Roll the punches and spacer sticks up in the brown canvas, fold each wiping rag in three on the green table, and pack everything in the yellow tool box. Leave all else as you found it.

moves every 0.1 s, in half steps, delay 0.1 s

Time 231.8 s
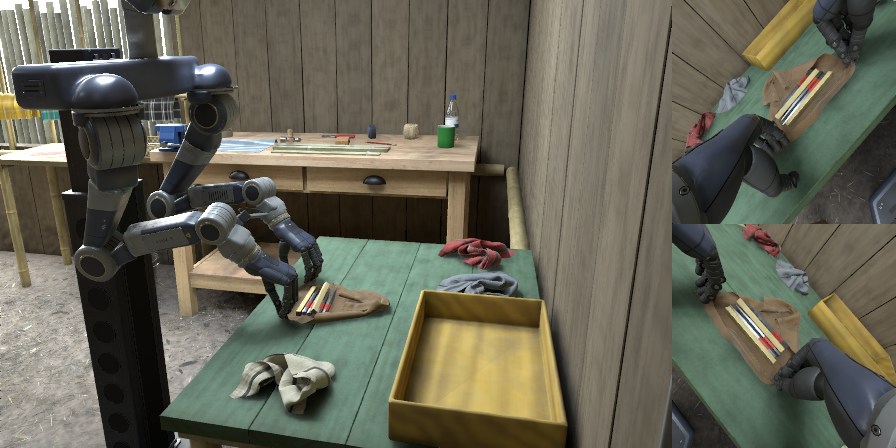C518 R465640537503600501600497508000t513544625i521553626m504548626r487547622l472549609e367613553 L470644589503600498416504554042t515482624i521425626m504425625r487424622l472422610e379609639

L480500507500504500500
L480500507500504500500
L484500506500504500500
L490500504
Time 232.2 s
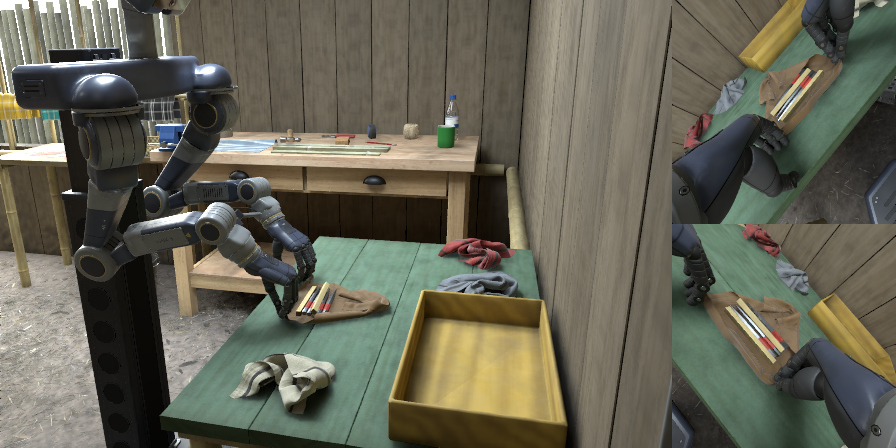C518 R465640537503600500600497508000t513544625i521553626m504548626r487547622l472549609e367613553 L466644591503600498418504557042t515482624i521425626m504425625r487424622l472422610e376606641

hold
hold
hold
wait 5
L500496500
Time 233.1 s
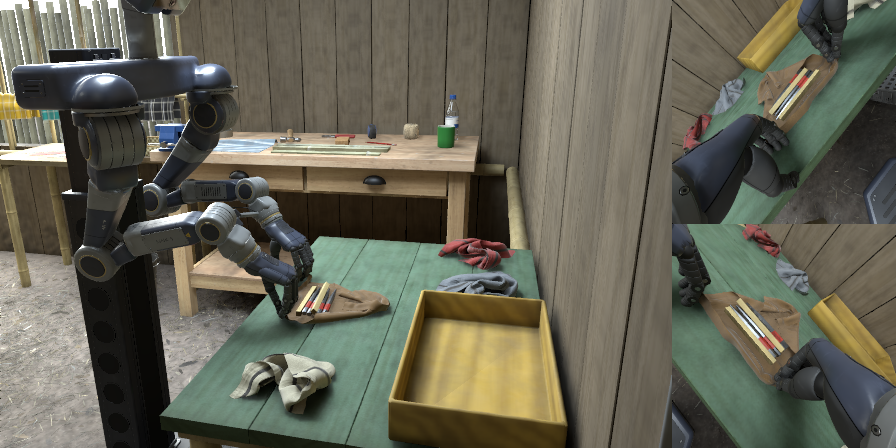C518 R465640537503600500600497508000t513544625i521553626m504548626r487547622l472549609e367613553 L465644591503600498419504558042t515482624i521425626m504425625r487424622l472422610e374605642

L498484501
L498472501
L503464500500502500500
L513462497
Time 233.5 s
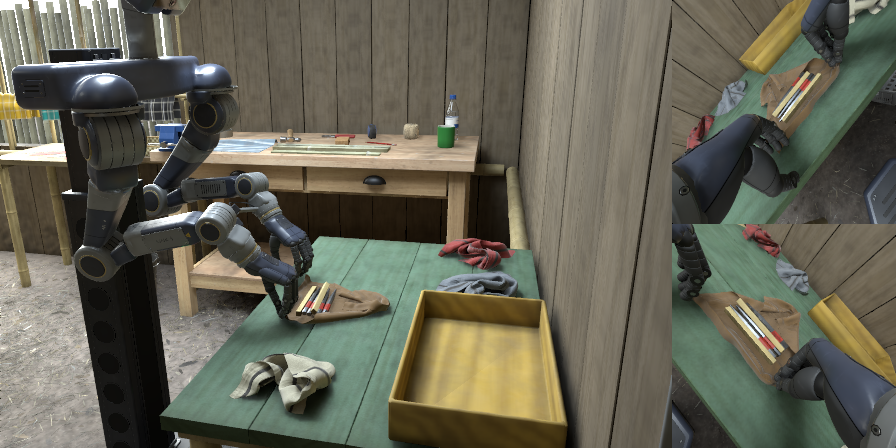C518 R465640538503600500600497508000t513544625i521553626m504548626r487547622l472549609e367613553 L465640591503600498419504558042t515482624i521425626m504425625r487424622l472422610e375605641

L533464490500504500500
L555470484500506500500
L572474477500508500500
L579478471500508500500
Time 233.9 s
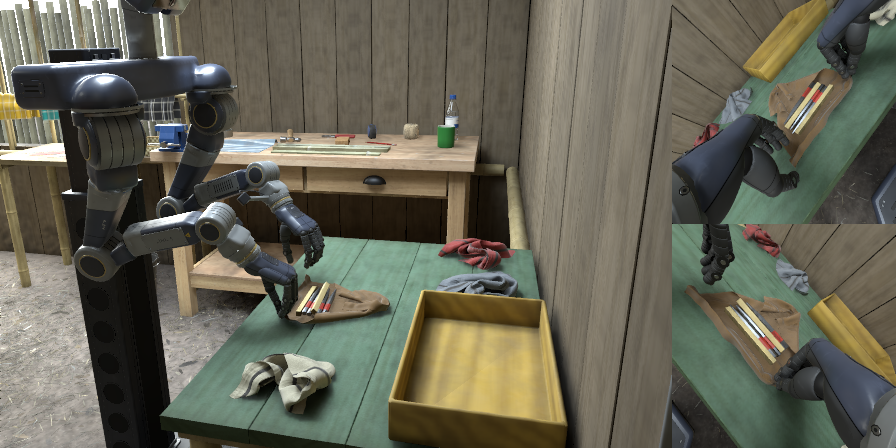C518 R465640537503600500600497508000t513544625i521553626m504548626r487547622l472549609e367613553 L474633589503600497421504561042t515482624i521425626m504425625r487424622l472422610e387613638

L580484467500508500500
L579492463500508500500
L575502458500506500500
L574510454500504500500
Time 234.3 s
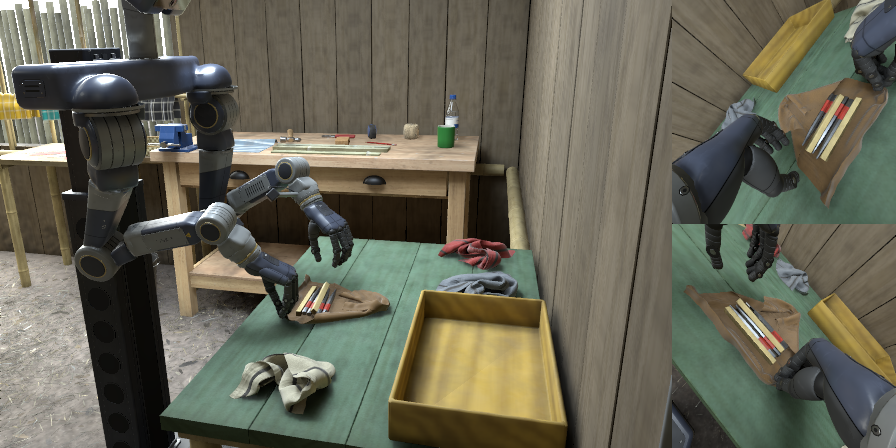C518 R465640537503600500600497508000t513544625i521553626m504548626r487547622l472549609e367613553 L492630581502600498425503566042t515482624i521425626m504425625r487424622l472422610e412621632

L573514453499504498500
L570514452500504497500
L561512457500504497500
L549508465
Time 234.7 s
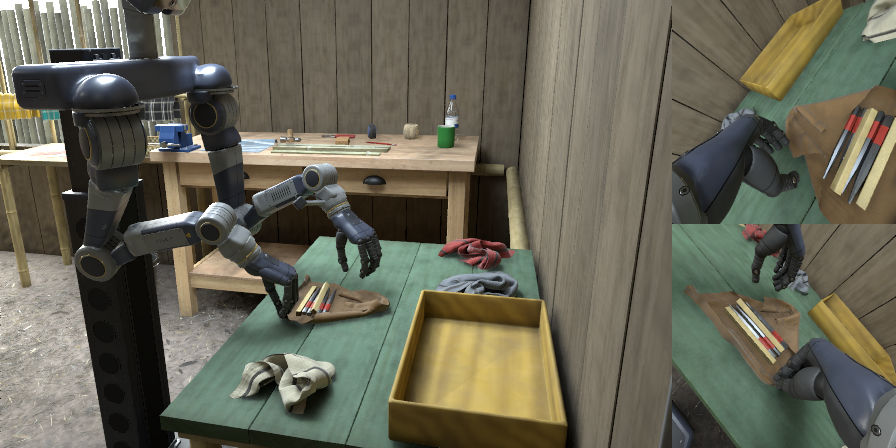C518 R465640537503600500600497508000t513544625i521553626m504548626r487547622l472549609e367613553 L508633571502600498427503568042t515482624i521425626m504425625r487424622l472422610e430620627

L528506478499502498500
L511502491
L502500499
hold
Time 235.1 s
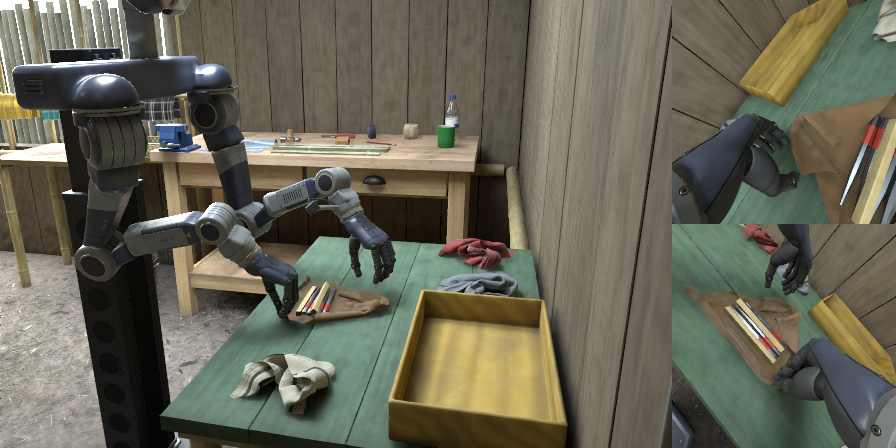C518 R465640537503600500600497508000t513544625i521553626m504548626r487547622l472549609e366612553 L513635567502600498428503569042t515482624i521425626m504425625r487424622l472422610e437619625

hold
hold
Lt500496500i500505500m500504500r500505500l500503500
L500502500m500505500
L499508498t500496500i500506500m500505500r500506500l500503500
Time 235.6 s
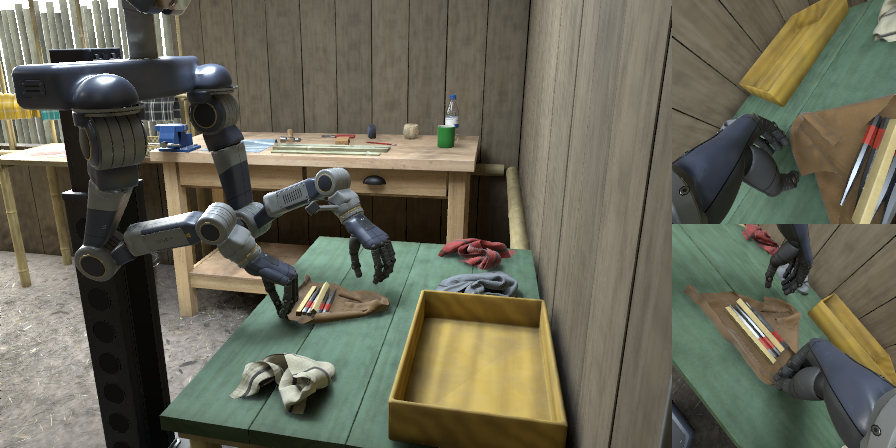C518 R465640537503600501600497508000t513544625i521553626m504548626r487547622l472549609e366612553 L513635567503600498428503569038t515480624i521428626m504427625r487427622l472423610e437619625

L499516498t500496500m500504500l500504500
L500520497l500504500
L502522496i500502500
L500522497t500492498i499505499m500503499
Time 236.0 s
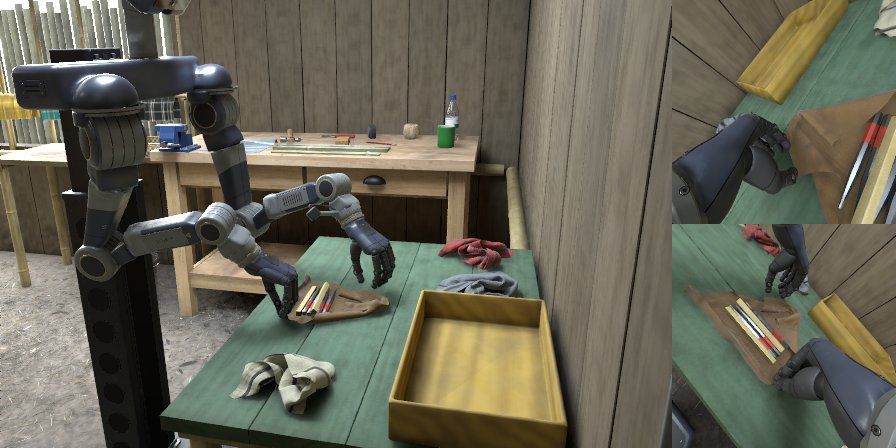C518 R465640537503600501600497508000t513544625i521553626m504548626r487547622l472549609e367612553 L514638566502600498428503569029t515476624i521432626m504431625r487431622l472428610e436619625

L500520497t500499500i500501500m500501500
L499518498i500498500m500499500
L497516500
L498512501m500499500
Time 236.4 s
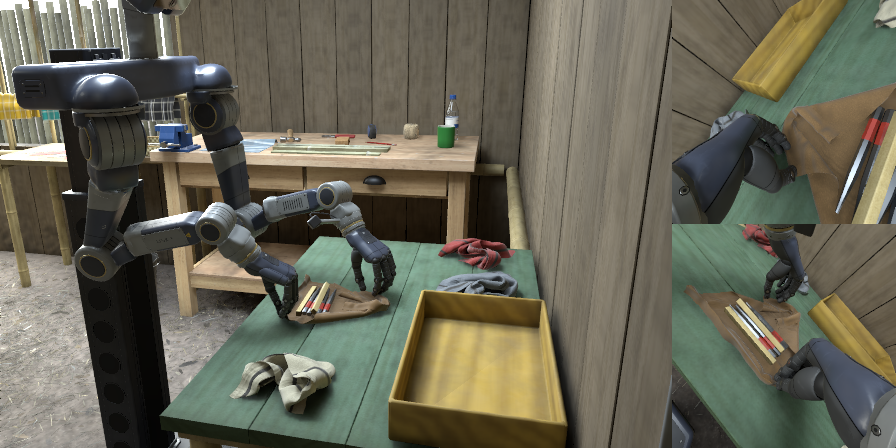C518 R465640537503600501600497508000t513544625i521553626m504548626r487547622l472549609e367612553 L514643566502600498428503569026t515474624i521433625m504432625r487431622l472429610e435619626

L500510500
L500506500
L497506500
hold
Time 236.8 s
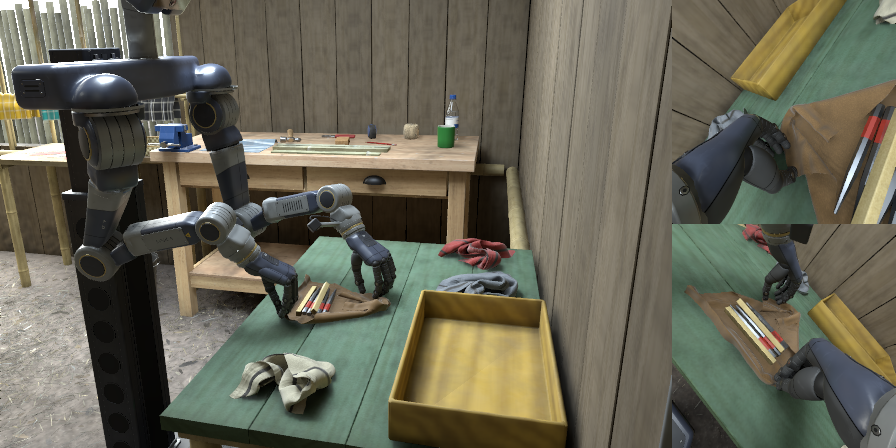C518 R465640537503600500600497508000t513544625i521553626m504548626r487547622l472549609e367612553 L514644566503600498428504569028t515475624i521432625m504432625r487431622l472429610e434619626

hold
Lt500496500i500505500m500505500r500506500l500505500
hold
Li500505500m500505500r500506500l500505500
Lt500496500i500505500m500505500r500506500l500506500
Lt500496500i500505500m500505500r500506500l500506500
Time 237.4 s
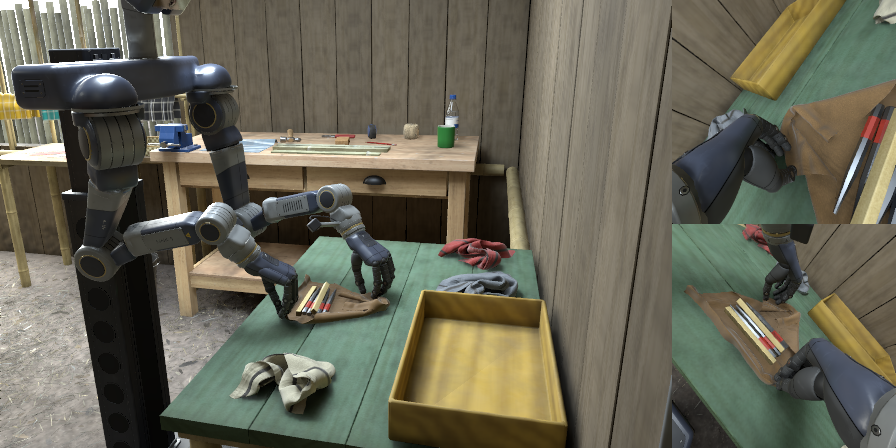C518 R465640537503600501600497508000t513544625i521553626m504548626r487547622l472549609e367613553 L514644566502600498428503569022t515473624i521436625m504436625r487437622l472433610e434619626

Lt500496500i500505500m500505500r500506500l501506500
Lt500495500i500506500m500505500r500506500l501506500
L498506501t500495500i500506500m500505500r500506500l500506500
Lt500494500i500506500m500505500r500506500l500506500
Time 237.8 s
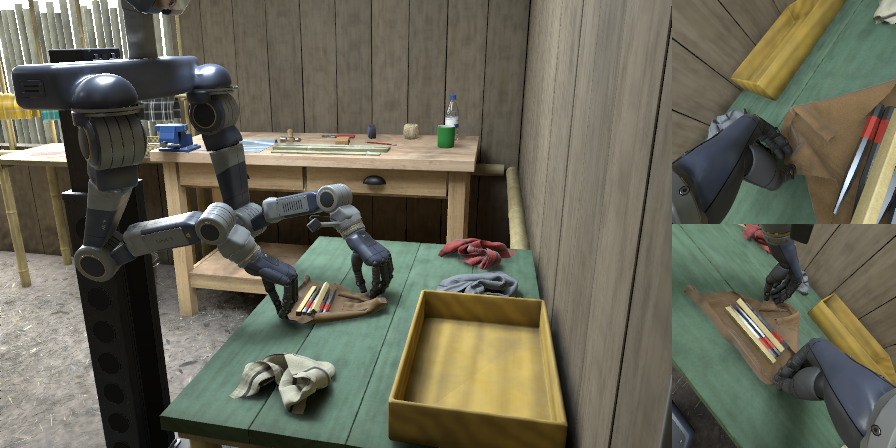C518 R465640537503600500600497508000t513544625i521553626m504548626r487547622l472549609e367613553 L514644566503600498428503569013t515471624i521442626m504442625r487444622l473441610e434619626

Lt500494500i500506500m500505500r500506499l500506499
Lt500494500i500506499m500505500r500505499l500506499
Lt500493500i500506499m500505500
Lt500492500m500505500
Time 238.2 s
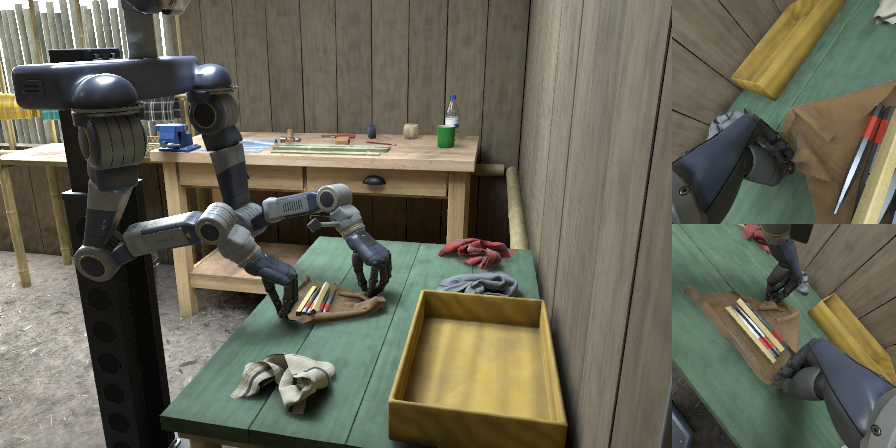C518 R465640537503600500600497508000t513544625i521553626m504548626r487547622l472549609e367613553 L514644566503600498428504569001t515466625i521450626m504449626r487452621l472449609e434619626

Lt500491499
Lt501491498i499504499m500502499
Lt502483494i499507497m500504498
Lt503476491i498511495m501506497
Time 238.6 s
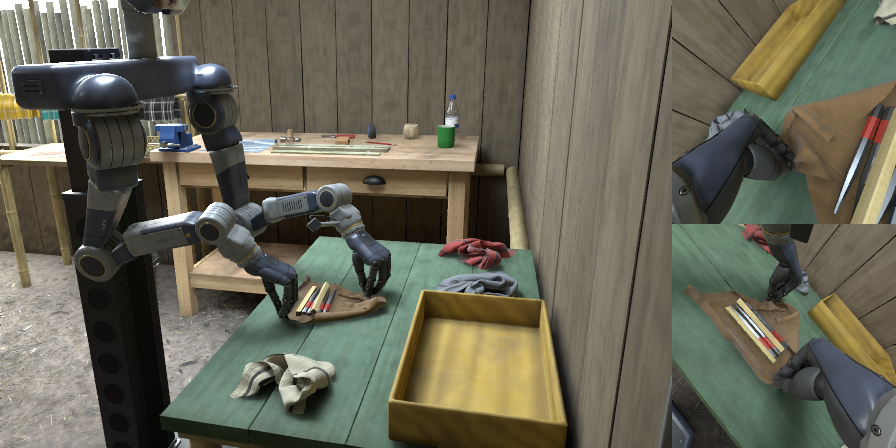C518 R465640537503600500600497508000t513544625i521553626m504548626r487547622l472549609e367613553 L514644566503600498428504569000t514464626i522451625m504452626r487453621l472451609e434619626

Lt503474490i498513495
hold
hold
Lm500506496
